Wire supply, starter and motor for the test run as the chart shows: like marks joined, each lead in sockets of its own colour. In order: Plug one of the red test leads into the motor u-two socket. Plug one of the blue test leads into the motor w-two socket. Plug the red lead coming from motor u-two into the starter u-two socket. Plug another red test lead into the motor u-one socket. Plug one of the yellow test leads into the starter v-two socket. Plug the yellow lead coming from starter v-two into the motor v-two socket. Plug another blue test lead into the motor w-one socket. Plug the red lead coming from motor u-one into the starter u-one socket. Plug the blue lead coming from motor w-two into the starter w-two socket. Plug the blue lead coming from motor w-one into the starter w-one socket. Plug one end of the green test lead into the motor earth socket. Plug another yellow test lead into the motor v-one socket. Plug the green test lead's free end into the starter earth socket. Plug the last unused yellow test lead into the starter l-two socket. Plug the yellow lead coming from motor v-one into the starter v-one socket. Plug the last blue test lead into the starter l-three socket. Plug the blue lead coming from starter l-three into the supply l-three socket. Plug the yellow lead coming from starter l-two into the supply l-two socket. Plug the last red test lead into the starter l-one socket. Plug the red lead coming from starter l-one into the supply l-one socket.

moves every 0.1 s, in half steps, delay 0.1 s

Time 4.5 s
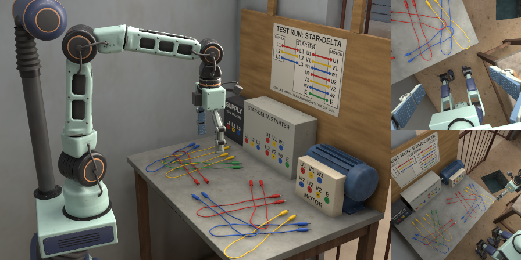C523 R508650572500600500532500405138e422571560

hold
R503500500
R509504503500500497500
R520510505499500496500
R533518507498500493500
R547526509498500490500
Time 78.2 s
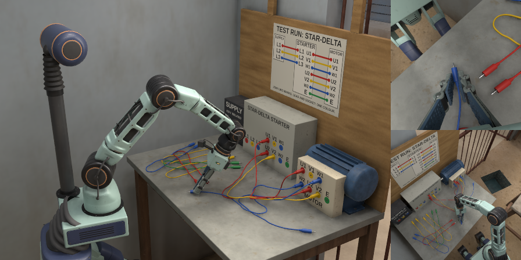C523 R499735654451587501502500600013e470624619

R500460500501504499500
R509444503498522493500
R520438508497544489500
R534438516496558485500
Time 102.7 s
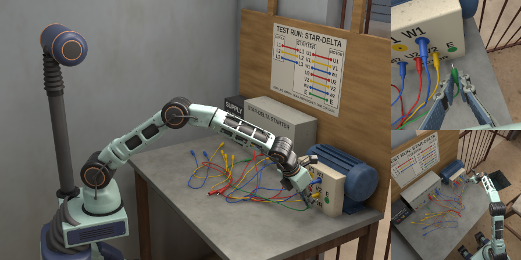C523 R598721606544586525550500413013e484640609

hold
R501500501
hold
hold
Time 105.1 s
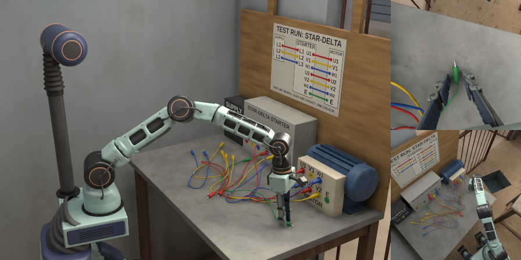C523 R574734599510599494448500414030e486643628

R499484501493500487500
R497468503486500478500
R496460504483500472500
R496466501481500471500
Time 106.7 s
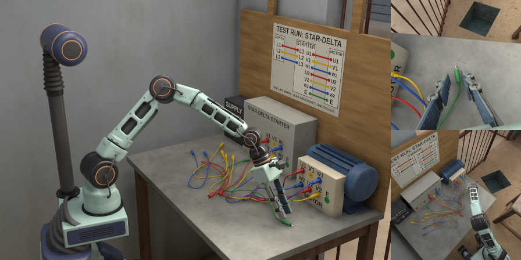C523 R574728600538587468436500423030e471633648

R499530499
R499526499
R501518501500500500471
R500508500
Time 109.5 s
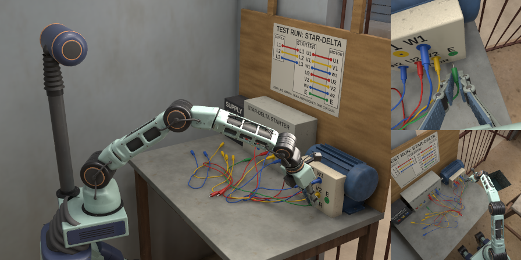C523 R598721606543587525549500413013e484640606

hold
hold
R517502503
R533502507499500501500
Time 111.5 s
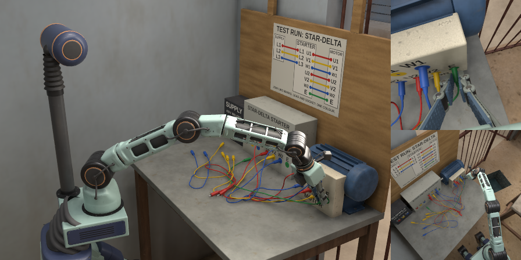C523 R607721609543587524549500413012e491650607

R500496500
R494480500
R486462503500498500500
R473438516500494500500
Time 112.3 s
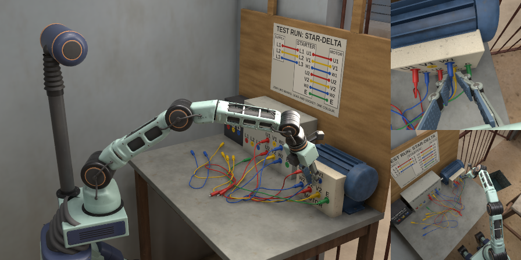C523 R597702620539588529559500420028e483638611

R447454586497480503500
R450464588500480503500
R449470590500480503500
R448478591499480501500
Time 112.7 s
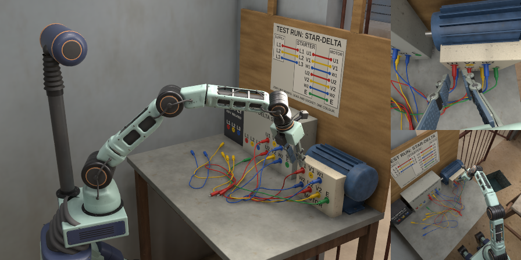C523 R586693639533589533571500429030e476629617

R446482596499480501500
R448488594500482503500
R449496593500482503500
R448500594499482501500
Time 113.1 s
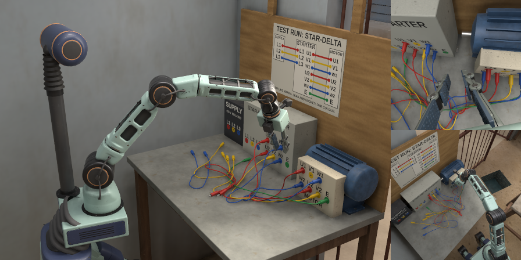C523 R575691660528589536580500440030e469623623

R446502596500480500500
R446508596501480501500
R448514594501480501500
R449520595500480500500
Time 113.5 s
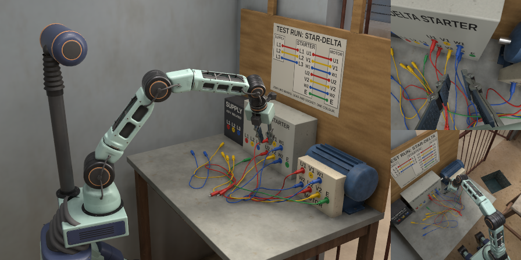C523 R564692680522589540588500452030e465621629

R449524593500482500500e488498533
R449528590503482500500
R450534591503480500500
R452542587503478500500
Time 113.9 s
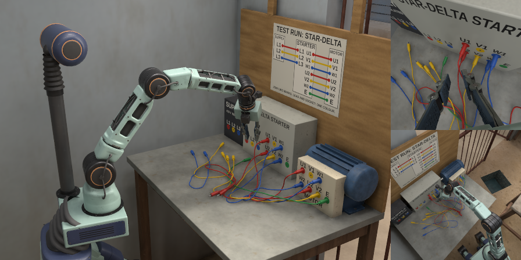C523 R553699700516589543594500465030e463621635

R455550584503478500500
R459556577503478500500
R459564574503476500500
R466568561504478499500
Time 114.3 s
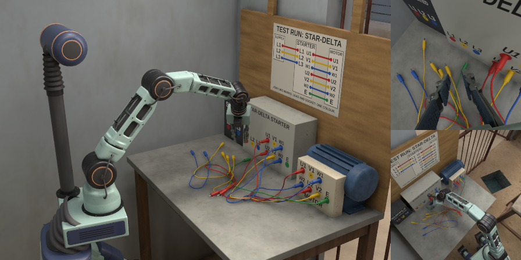C523 R544709716509588546598500480030e465624639

R474566547504480499500
R483554529503482500500
R490542516503486500500
R497522506
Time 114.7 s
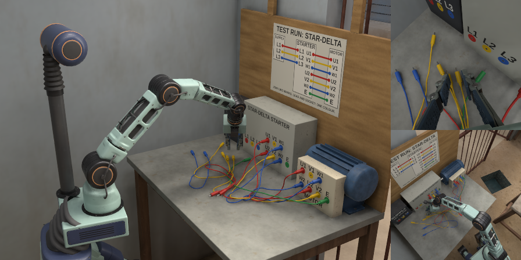C523 R539722725502587549600500495030e471630643

R499506501
hold
hold
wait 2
R503504528
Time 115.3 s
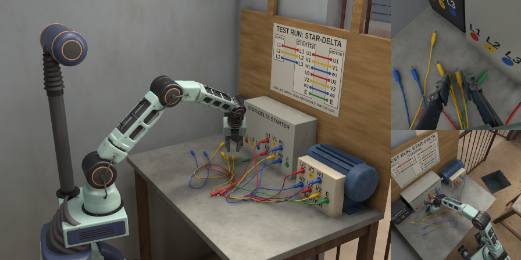C523 R539724726502587550600500496030e472631643

R506510554
R506516556497498500500
R505518541
R502532524
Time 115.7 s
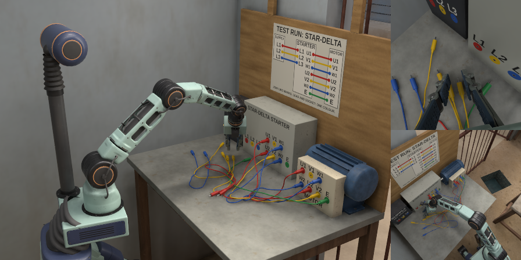C523 R540726734501587549600500497030e474636649

R502546507
R500536500
R500518497
R498502479
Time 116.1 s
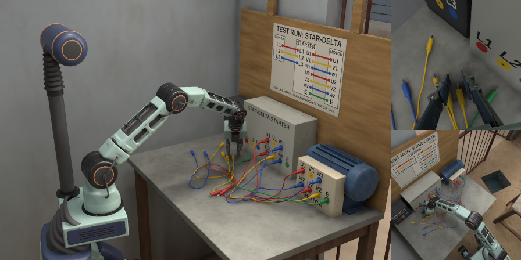C523 R541734737501587549600500497030e477641651

R499500458
R499498449
R499500452
R500502466
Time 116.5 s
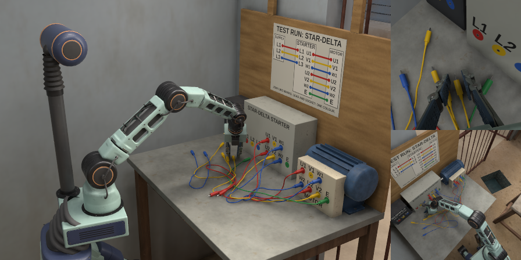C523 R540734730502587549600500497030e476637647

R501504484
hold
R500504497
hold
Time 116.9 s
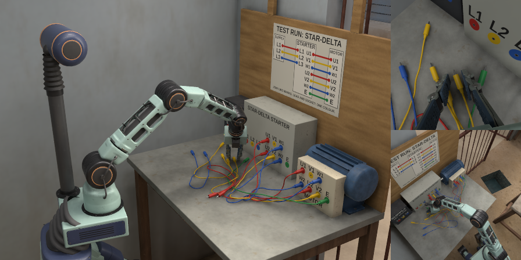C523 R540734726502587549600500497030e476636644

R499504499500500500471
hold
hold
R503502500
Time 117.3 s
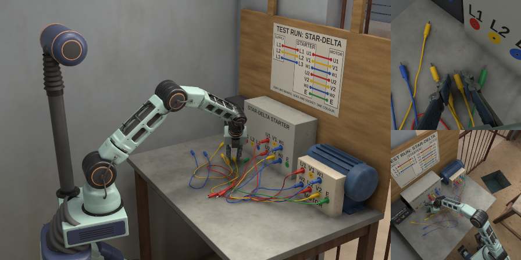C523 R540735725501587549600500497022e476636644

hold
hold
R500500500
hold
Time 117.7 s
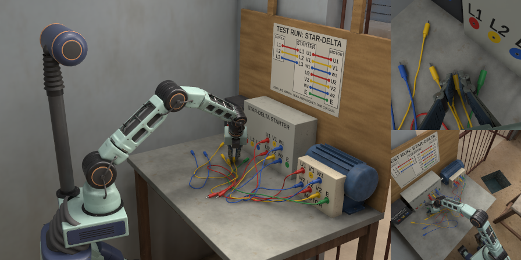C523 R540735725501587549600500497013e476636644

hold
R500500500499500501510
hold
hold
hold
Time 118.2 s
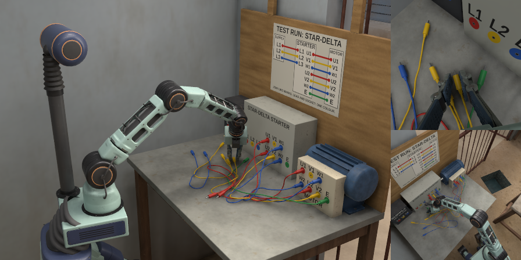C523 R540735725501587549600500497023e476636644

R500500494
R500498486
R500498480
R498500482
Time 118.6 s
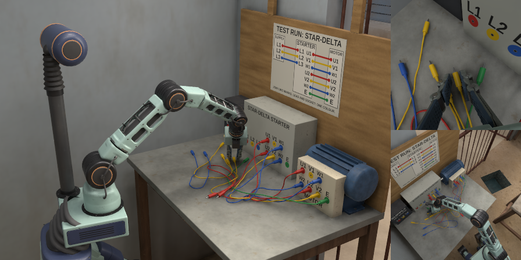C523 R540734723501587549600500497023e476635642

R498502487
hold
R501500499
R500500500500500500477
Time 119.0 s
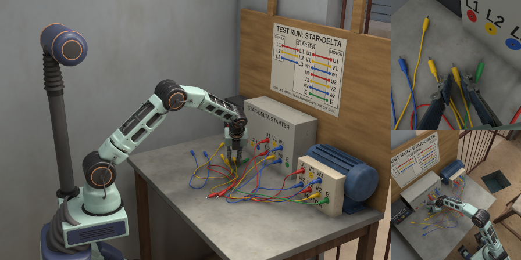C523 R540735721501587549600501497023e476634641

hold
hold
hold
hold
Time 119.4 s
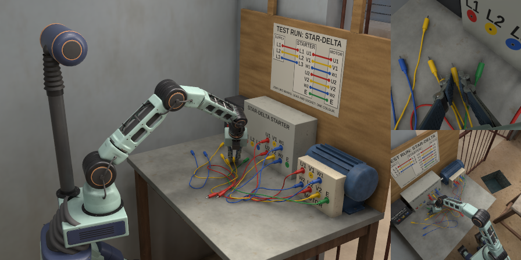C523 R540735721501587549600501497013e476634641

hold
hold
hold
R501480499e487490504
R501458499
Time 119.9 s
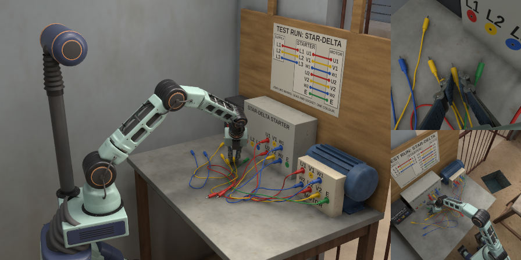C523 R540734721501587548600501497013e475633642

R503432494
R507420487499502499500
R512408476499508499500
R516408466499514501500
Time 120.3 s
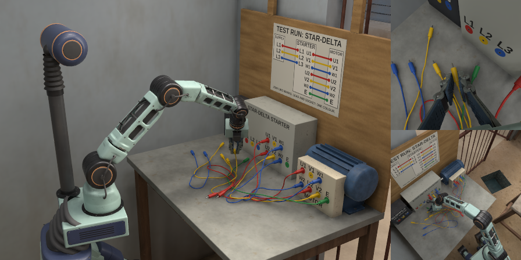C523 R541722719502588548600500496013e471629640

R523414450499518501500
R527424440497520500500
R533434432497520500500
R539442423497522503500
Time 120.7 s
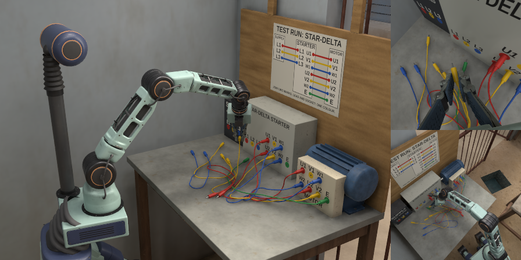C523 R545703709508588547599500483013e464622636

R540454419497522503500
R541460415497522500500
R541468412497522500500
R544476409499522501500
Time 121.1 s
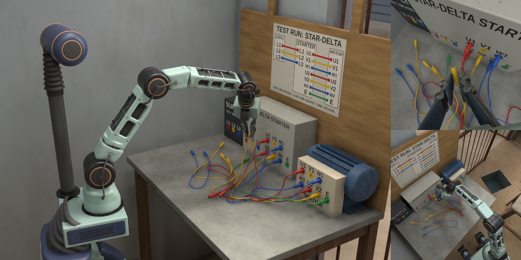C523 R555691689516589543594500465013e462619629

R544484409500522500500
R544490406499522499500
R544494406499522499500
R545500407500524500500
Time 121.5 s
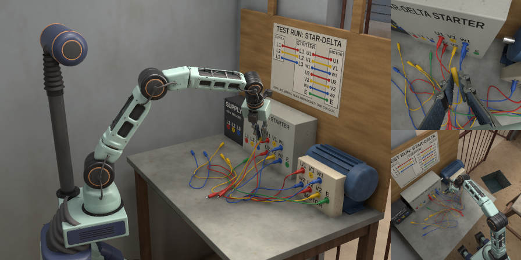C523 R564687669523589539587500450013e463619624

R547508406500524500500
R545514407501524499500
R545522410501526499500
R544526412501526499500
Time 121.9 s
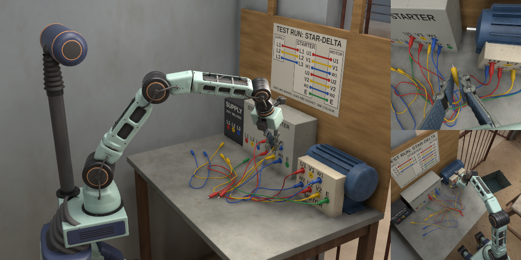C523 R574689649529589535576500435013e466621619

R543536416500528497500
R540544422501528496500
R536550437501528496500
R530550451501528496500
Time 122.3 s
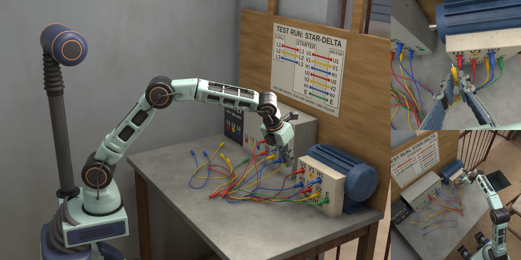C523 R583698631538588530561500421013e470624615

R524542473500522497500
R515530490500514497500
R507518498
hold
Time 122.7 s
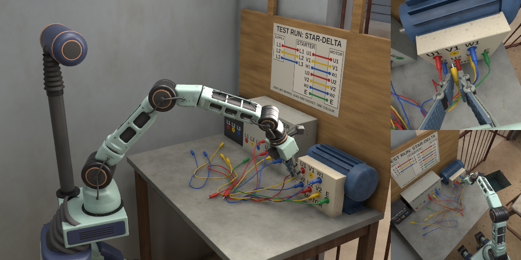C523 R587706626543587525550500413013e472626615

hold
hold
hold
hold
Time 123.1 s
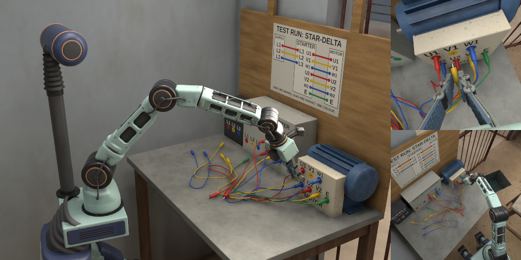C523 R587706626543587524550500413013e472626615

R500498500
hold
hold
hold
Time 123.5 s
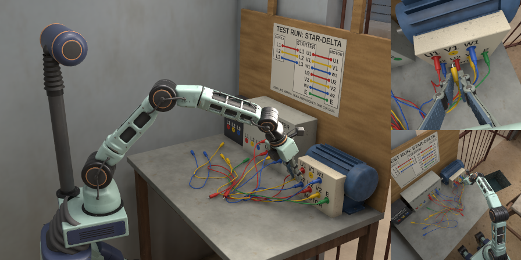C523 R587706626543587525550500413013e472626615

R517500503501506499500
R531500505501510499500
R530502507
R520500508
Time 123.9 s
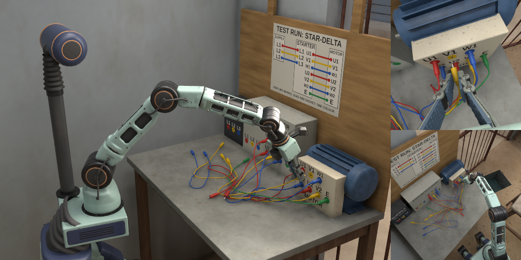C523 R591706626545586523546500411013e474627616

R514498508
R514500508
R517500511501500496500
R519498512
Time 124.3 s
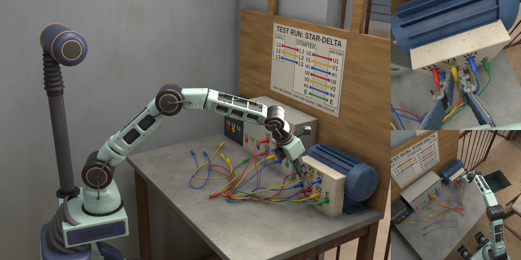C523 R594706628545587523546500411013e477631617

R520496514501500496500
R521496515503500494500
R521496515
R513496510
